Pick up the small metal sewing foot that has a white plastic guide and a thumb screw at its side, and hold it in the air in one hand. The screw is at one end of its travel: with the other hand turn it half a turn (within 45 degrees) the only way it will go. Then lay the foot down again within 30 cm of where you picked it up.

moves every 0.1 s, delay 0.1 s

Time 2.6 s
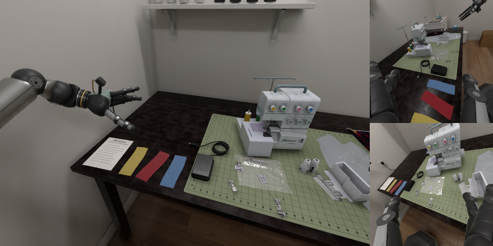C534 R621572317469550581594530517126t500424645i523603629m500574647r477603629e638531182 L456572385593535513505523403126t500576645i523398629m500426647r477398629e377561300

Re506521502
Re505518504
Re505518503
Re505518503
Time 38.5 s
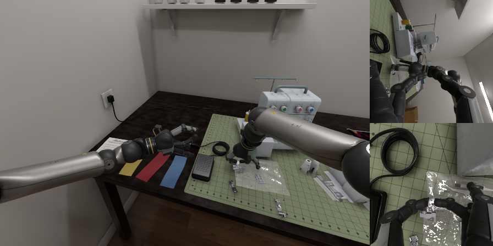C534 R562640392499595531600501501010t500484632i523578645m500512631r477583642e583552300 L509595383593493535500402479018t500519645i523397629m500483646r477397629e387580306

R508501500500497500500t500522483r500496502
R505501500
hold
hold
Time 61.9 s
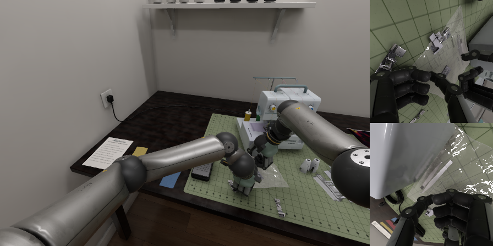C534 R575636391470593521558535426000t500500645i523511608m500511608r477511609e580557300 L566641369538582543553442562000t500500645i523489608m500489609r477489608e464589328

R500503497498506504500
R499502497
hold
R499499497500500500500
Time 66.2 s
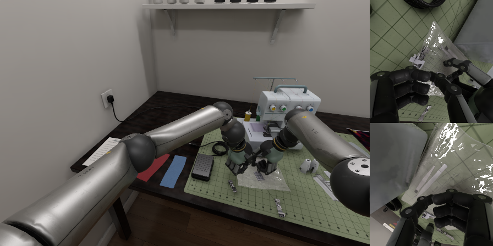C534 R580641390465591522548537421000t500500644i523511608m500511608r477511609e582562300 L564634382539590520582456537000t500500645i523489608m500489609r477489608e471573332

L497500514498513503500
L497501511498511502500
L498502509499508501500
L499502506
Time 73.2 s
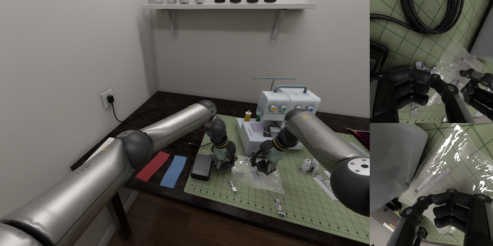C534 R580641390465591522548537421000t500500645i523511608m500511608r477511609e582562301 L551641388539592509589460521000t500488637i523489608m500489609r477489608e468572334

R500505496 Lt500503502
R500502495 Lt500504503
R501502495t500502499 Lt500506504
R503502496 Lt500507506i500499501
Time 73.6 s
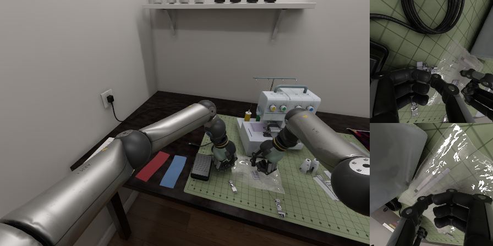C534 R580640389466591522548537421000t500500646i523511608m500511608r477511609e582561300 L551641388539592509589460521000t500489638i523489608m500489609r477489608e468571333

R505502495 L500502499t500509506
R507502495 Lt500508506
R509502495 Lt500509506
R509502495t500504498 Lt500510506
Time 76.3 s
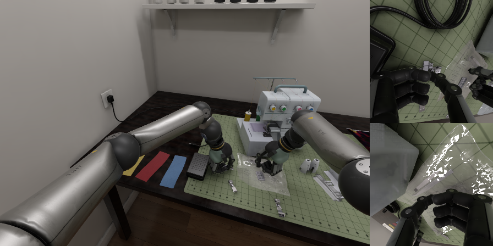C534 R585641389465591522548537421000t500500644i523511608m500511608r477511609e585561300 L547641384539592509589460521000t500499645i523489608m500489609r477489608e460574334

hold
L499502498
L499503496
Rt500503500 L499503494t500498499
L499502491
L500502489t500499500
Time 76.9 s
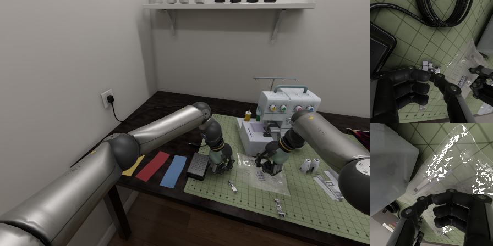C534 R585641388465591522548537421000t500500645i523511608m500511608r477511609e585561300 L547641383539592509589460521000t500498644i523488608m500489609r477489608e460575334

L500502490
L500502493t500500501i500501500
L501502495
R501504496 L501499497t500501501
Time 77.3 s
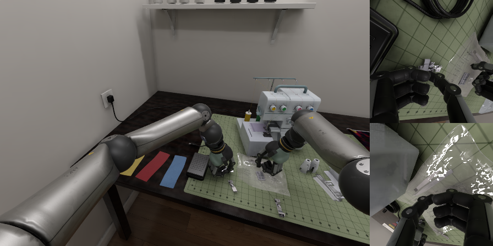C534 R585641388465591522548537421000t500501645i523511608m500511608r477511609e585561300 L547641380539592509589460521000t500498644i523489608m500489609r477489608e458576334

R501502496 L500494498
R500499496t500502499 L500491499
R499495495 L500489499t500501500e502491502
R496491495500501500500 L499484498e501487503
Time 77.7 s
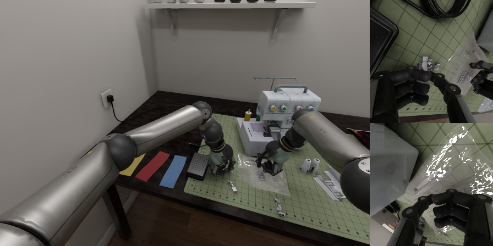C534 R585640388466592521548536420000t500501645i523511608m500511608r477511609e585561299 L546638379539592509589460521000t500499645i523489608m500489609r477489608e457575334

R494488494t500499500 L497478499e499482504
R491487491500501499500e519491494 L494472499500500499500e494477505
R489487490 L490469500501500498500e487476505
R488488489 L486468501502500494500e473485503
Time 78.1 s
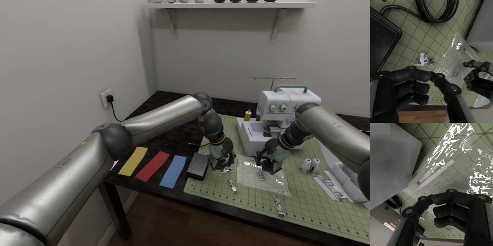C534 R582636386467592522547536420000t500501645i523511608m500511608r477511609e591557297 L545628379540591510589459521000t500499645i523489608m500489609r477489608e454568335

R486492489 L483470501503501490500
R484493489500500499500 L478472502505501485500
R484494489 L476474502507500482500
R484495490500501500500 L473476502507500481500e442524484
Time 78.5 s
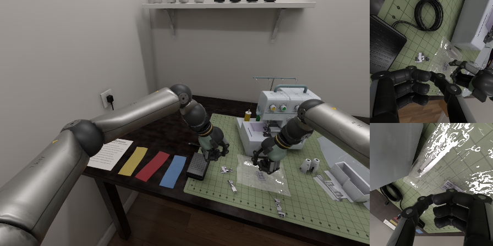C534 R576632382468592522548536420000t500501645i523511608m500511608r477511609e601555293 L537615381555582515581443517000t500500645i523489608m500489609r477489608e437565335

R485497490 L472478502507500480500
R486499490 L471481503508500480500
R485498490500500500500 L470482503508500480500
R485499491 L469483503508500480500
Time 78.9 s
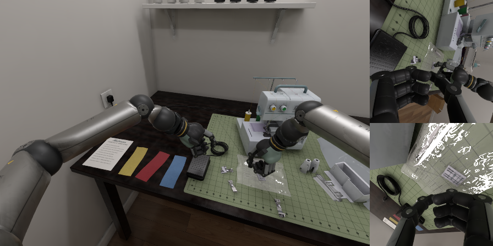C534 R570631379468592522547536419000t500501645i523511608m500511608r477511609e606556290 L525606382575561525561421509000t500500645i523489608m500489609r477489608e412575326

R485500491500501499500 L469485504508499480500
R485501492 L469487504508499480500
R487502492 L470489504508500480500
R489502493 L472491504508500480500
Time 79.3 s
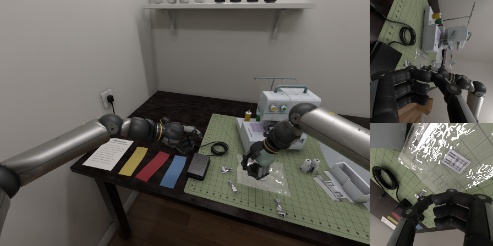C534 R564632375469593522547535419000t500501645i523511608m500511608r477511609e608557289 L512599384589534531536407499000t500500645i523489608m500489609r477489608e393580312

R490502494500500500500 L476493504508499480500
R492502496 L481495503508499482500
R494502497 L484497502507499484500
R496501498500500500500 L489498502505499488500
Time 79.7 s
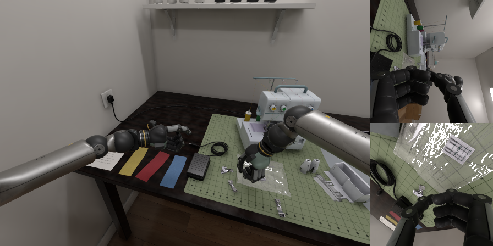C534 R560633374470593522547535419000t500501645i523511608m500511608r477511609e608559289 L502595385594505534510401487000t500500645i523489608m500489609r477489608e385584301

R497501498 L494499501503499492500
L498499500502499496500
hold
hold
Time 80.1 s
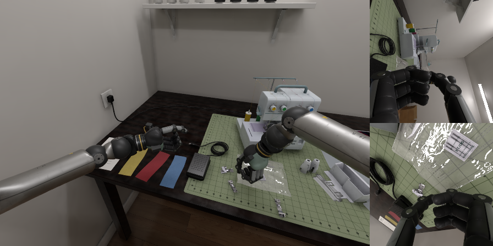C534 R559634373470593522547535419000t500501645i523511608m500511608r477511609e608559289 L500595386593495536501402483000t500500645i523489608m500489609r477489608e385587299

hold
L500499499
R501499499
R502499500 L501498499
R502499500
hold
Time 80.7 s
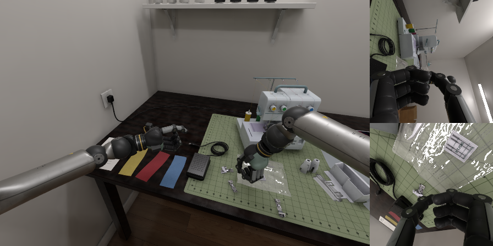C534 R559634374470593522546535419000t500501645i523511608m500511608r477511609e608559289 L500595386593495536501402483000t500500645i523489608m500489609r477489608e385587299

hold
R495505504500507500500
R490510509500514500500
R491512507500514500500
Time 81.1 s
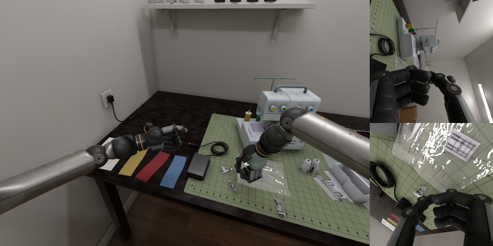C534 R557635375471593524541535415000t500501645i523511608m500511608r477511609e607560290 L500595386593495536501402483000t500500645i523489608m500489609r477489608e384587299

R496511503500512500500
R499509500501509500500
R499506499501506500500
R500503502
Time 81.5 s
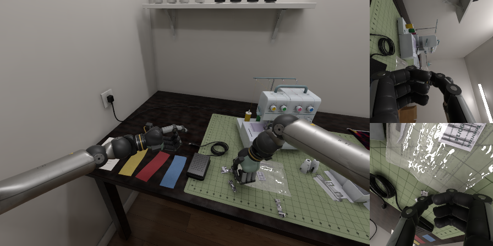C534 R556640377476593529526535410000t500501645i523511608m500511608r477511609e605564291 L500595386593495536501402483000t500500645i523489608m500489609r477489608e385587299

R500501505500499500500
R500500507500496500500
R502499508500495500500
R502499508500493500500
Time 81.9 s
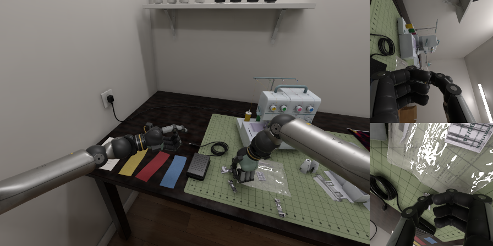C534 R556641380475593528528535411000t500501645i523511608m500511608r477511609e603564292 L500595386593495536501402483000t500500645i523489608m500489609r477489608e385587299

R501499508500492500500t500499501
R500500508500492500500
R499500509501492500500
R498500508501492500500
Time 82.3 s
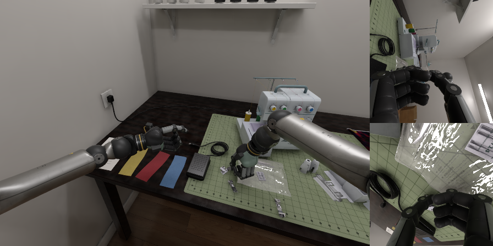C534 R556641384472593525539534414000t500501645i523511608m500511608r477511609e596562295 L500595386593495536501402483000t500500645i523489608m500489609r477489608e385587299

R497500507500493500500
R496500507500493500500t500498501
R496500506500494500500
R497500503501495500500
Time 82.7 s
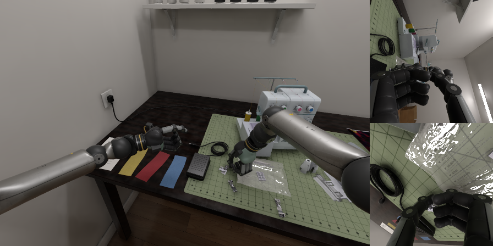C534 R554641388469593521548535419000t500501645i523511608m500511608r477511609e586560299 L500595386593495536501402483000t500500645i523489608m500489609r477489608e385587299

R497500501501496500500t500497501
R499499500
hold
R502496497
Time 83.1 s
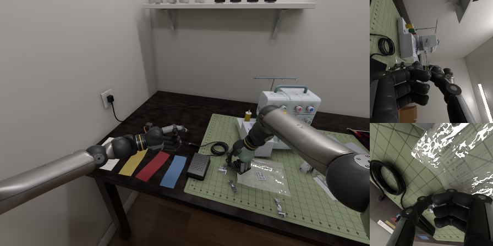C534 R553641389468593520552535422000t500500645i523511608m500511608r477511609e580560301 L500595386593495536501402483000t500500645i523489608m500489609r477489608e385587299

R504492496
R507483496t500501500
R508475495
R507470495
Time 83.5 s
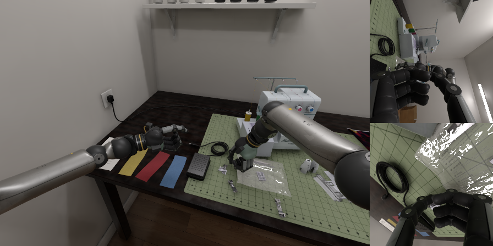C534 R555636389468593521551535422000t500499645i523511608m500511608r477511609e583558300 L500595386593495536501402483000t500500645i523489608m500489609r477489608e385587299

R506467496
R503472496
R501481497
R500490498
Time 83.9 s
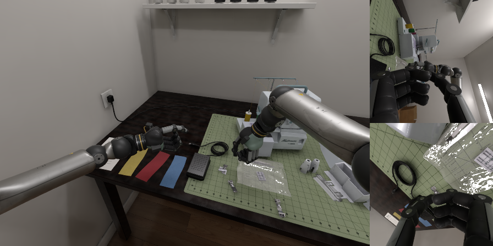C534 R557623388468593521551535422000t500500645i523511608m500511608r477511609e586551299 L500595386593495536501402483000t500500645i523489608m500489609r477489608e385587299

hold
hold
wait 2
R500499497
R500499496
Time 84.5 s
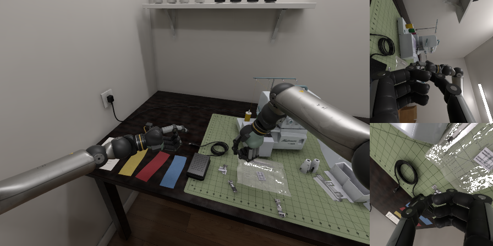C534 R557622388468593521551535422000t500500645i523511608m500511608r477511609e586549299 L500595386593495536501402483000t500500645i523489608m500489609r477489608e385587299

hold
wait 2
Lt500501500i500499501r500500501
Lt500511504i500493513m500497511r500494514
Lt500529508i500467533m500480531r500467533
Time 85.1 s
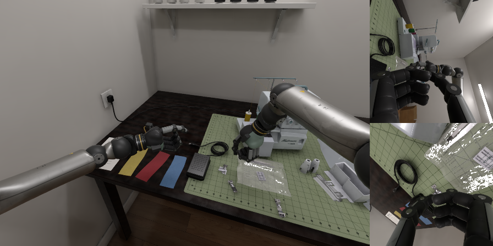C534 R557622388468593521551535422000t500500645i523511608m500511608r477511609e587549299 L500595386593495536501402483000t500500645i523489609m500489609r477489609e385587299

Lt500558505i500432531m500454538r500435533
Lt500558501i500420511m500444527r500426515
Lt500551494i500437491m500458510r500439493
Li500467485r500466485
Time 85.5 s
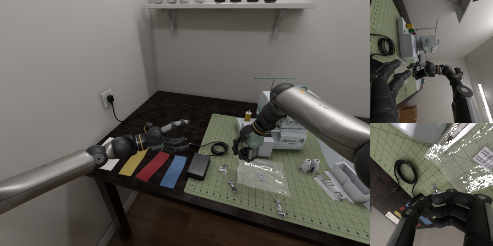C534 R557622388468593521551535422000t500500645i523511608m500511608r477511609e587549299 L500595386593495536501402483091t500550653i523418642m500442649r477423644e385587299

Lt500519493i500488491m500490498r500484489
Lr500492494
Ri500500501
Rt500489504i500506514m500503511r500506513 Li500498498
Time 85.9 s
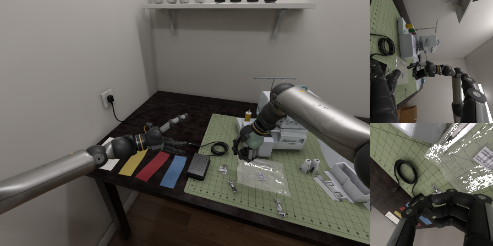C534 R557622388468593521551535422000t500500645i523511608m500511608r477511609e587549299 L500595386593495536501402483126t500574646i523399631m500427647r477398630e385587299

Rt500471508i500533533m500520531r500533533
Rt500448506i500565533m500546538r500565533
Rt500442500i500575515m500556527r500574515
Rt500448494i500561493m500542511r500561492
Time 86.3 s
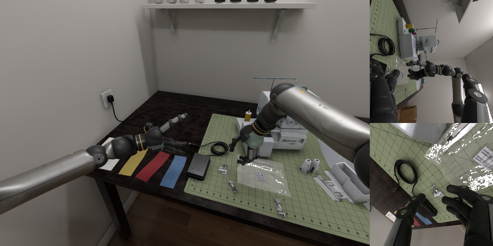C534 R557622388468593521551535422051t500470653i523552645m500539644r477553645e587549299 L500595386593495536501402483126t500575645i523399631m500426647r477397629e385587299

Ri500533486m500520500r500534486
Rt500479493i500515490m500509498r500516489
Ri500508493r500508494
Rt500497498m500501499 Lt500498500i500498498m500502500
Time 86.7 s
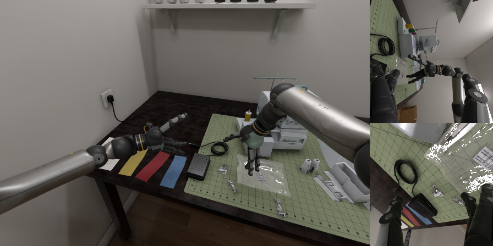C534 R557622388468593521551535422125t500428647i523599632m500571647r477599632e587549299 L500595386593495536501402483126t500575645i523399631m500426647r477397629e385587299

R500499497500499499500t500503499m500495500 Lt500494500m500505500
R499499498500499498500t500507500m500491500 Lt500491500m500508500
R498498498501498497500t500510500m500489500 L500499499t500489500m500510500
R497498498501497497500t500510499m500489499 Lt500489500m500511500
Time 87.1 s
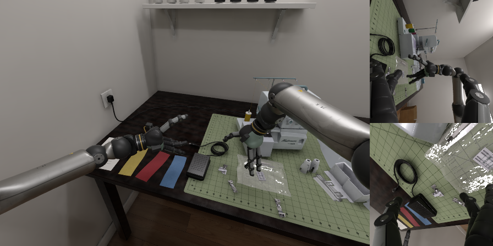C534 R556622388470593520553534422117t500431646i523602629m500565647r477603629e586549299 L500595386593495536501402483118t500569645i523400632m500433647r477397629e385587299

R497497498501496496500t500509499m500489499 L500499499t500491500m500511500
R495497498502495494500t500507499m500489500 L499499499t500493500m500511500
R494497498502494494500t500506499m500489500 Lt500495500m500511500
R494499498501494494500t500507500m500489498 L499499499t500494500m500511500
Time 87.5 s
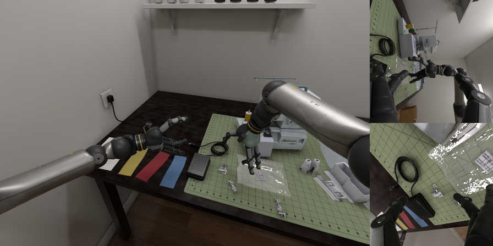C534 R554621388475595521561532427094t500441645i523603629m500552646r477603629e583547300 L499595386593495536501402483095t500559645i523400632m500446647r477397629e385587299

R493500499501494493500t500508500m500488493 Lt500493500m500511500
R492501499501494493500t500509500m500488489 L499499499t500492500m500511500
R493503499501494493500t500509500m500489486 L499498499t500492500m500512500
R495506499501494493500t500509497m500490490 L499498499t500491500m500512500
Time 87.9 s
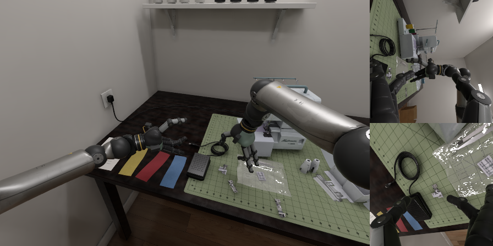C534 R552622388483597520570526434070t500448645i523603629m500537638r477603629e577546301 L499595386593495536501402483076t500552645i523400632m500458647r477397629e384587298

R497507499501494493500t500509494m500490494 L499499499t500491500m500512500
R497507498501494493500t500510491m500490498 Lt500491500m500512500
R498507498501494494500t500510488m500490499 L499499500t500492500m500512500
R498507498500494494500t500510488m500495500 L499499500500500499500t500491500m500512500
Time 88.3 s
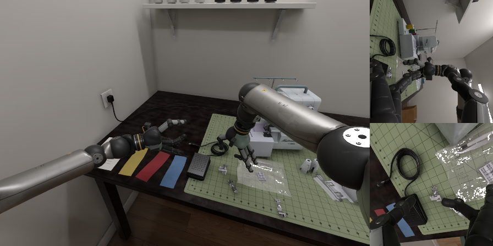C534 R550625389491598520578519441047t500460639i523603629m500525631r477603629e571546302 L498595386593495536501402483053t500543645i523400632m500472647r477397629e384587298

R499507498500494493500t500510492m500495500 L499499499t500490500m500506500
R498507498500494493500t500508496m500496500 L499499499500500500500t500489500m500506500
R500508498500494493500t500507499 L499499499t500488499
R500508498500494493500t500506500m500498500 L499499499t500487499
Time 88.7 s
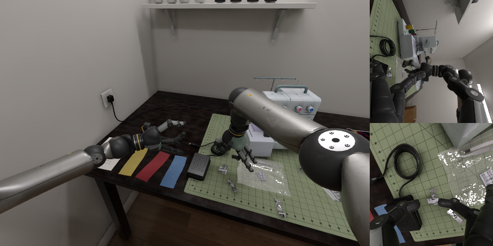C534 R549628389499598519585511448030t500471628i523603629m500519630r477603629e564548302 L497595387593494536500402483034t500533646i523400632m500481647r477397629e384587298

R500507498500494494500t500507500
R500507498500494494500t500505500 L499499499t500492498i500499499m500512495r500502501
R500507498500494493500t500504500e480510499 L499499499t500499500i500497497m500500499r500500499
R500506498499494493500t500504500e478509499 Lt500498500m500498500r500499499
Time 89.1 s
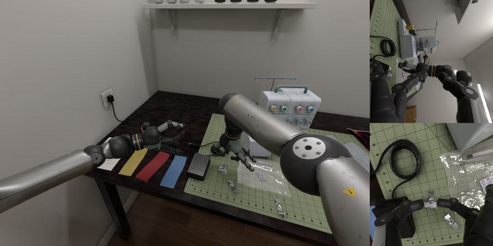C534 R549632390507598519590502457023t500477629i523603629m500518630r477603629e557551302 L497595387593494536500402483017t500522644i523400632m500488645r477399630e384587298

R500506498499495494500t500502499i500499502m500495498r500499501 L499499499t500498500i500497497m500500501r500499499
R501505498500496496500t500501500i500500501m500500501r500500499 Lt500489496i500500499m500515494r500502502
R501504497500497497500t500501500m500498500r500499500 L500499499t500499501i500497497m500498501r500500501
R502503497499497497500m500502501r500501499 Lt500498500m500500499
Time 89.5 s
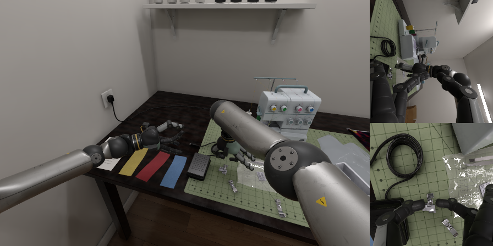C534 R549635390514597519593494463018t500480629i523603629m500516630r477601630e550554302 L496595387593494536500402483008t500518643i523402633m500492644r477399630e384586298

R500503497t500501500r500504497e494504499 L500499499t500502502i500496496m500489504
R500502497i500502498r500504496 L499499499m500494502
R502501497i500502498r500502498 Li500496496
Re502499499 Li500493494
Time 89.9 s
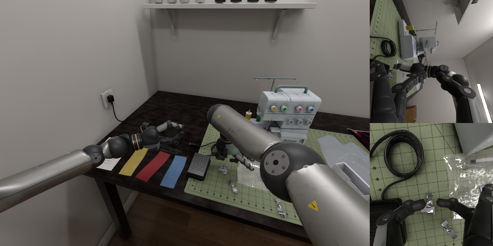C534 R549636390515597518593492465019t500480629i523601631m500517631r477602629e549555302 L496595387593494536500402483017t500519645i523403634m500484646r477397629e384586298

hold
Li500496496
hold
hold
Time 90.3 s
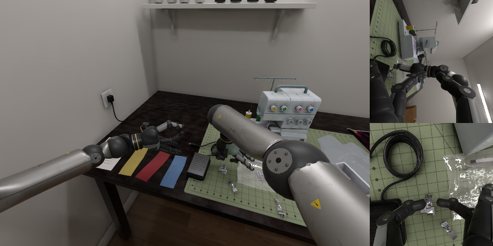C534 R549636390515597518593492465019t500480629i523601631m500517631r477602629e549553302 L496595387593494536500402483018t500519645i523398629m500483647r477397629e384586298

R501502496
R500505496
R500508496
R500510496501500500500
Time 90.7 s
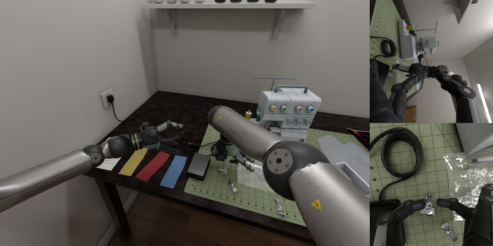C534 R549638390515597518593492465019t500480629i523601631m500517631r477602629e550554302 L496595387593494536500402483018t500519645i523398629m500483647r477397629e384586298

R501509497
R501508497
R500505496
R500503497
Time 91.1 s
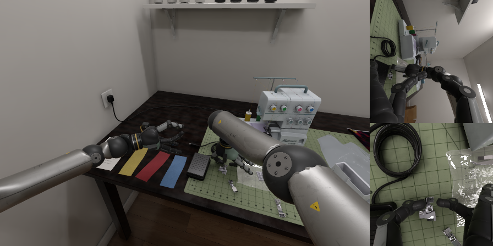C534 R549643390515597519593492465019t500480629i523601631m500517631r477602629e550556302 L496595387593494536500402483018t500519645i523398629m500483647r477397629e384586298

hold
hold
hold
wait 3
R502498496
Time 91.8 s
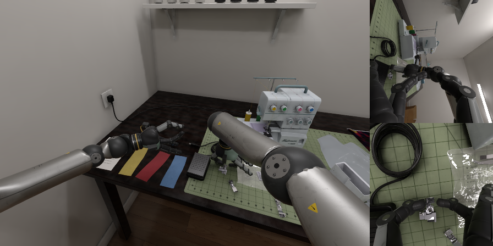C534 R549643390515597519593492465019t500480629i523601631m500517631r477602629e550557302 L496595387593494536500402483018t500519645i523398629m500483647r477397629e384586298

hold
hold
hold
R501502497
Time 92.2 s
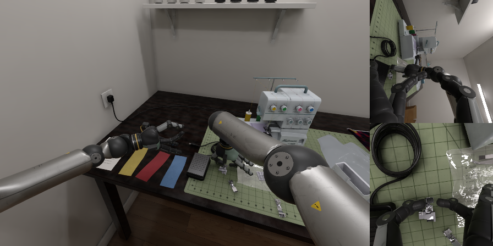C534 R549643390515597519593492465019t500480629i523601631m500517631r477602629e550556302 L496595387593494536500402483018t500519645i523398629m500483647r477397629e384586298

R501504497499501501500
R500503497
hold
hold
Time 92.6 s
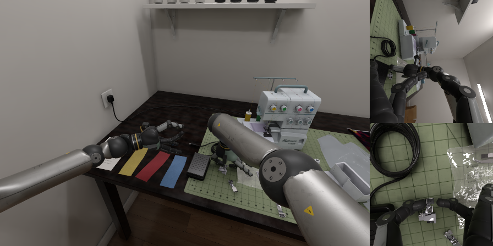C534 R549644390515597518593492465019t500481628i523601631m500517631r477602629e549559302 L496595387593494536500402483018t500519645i523398629m500483647r477397629e384586298

hold
Rt500503501i500502498m500497500
Rt500505500m500495500
hold
Rt500504500m500495500
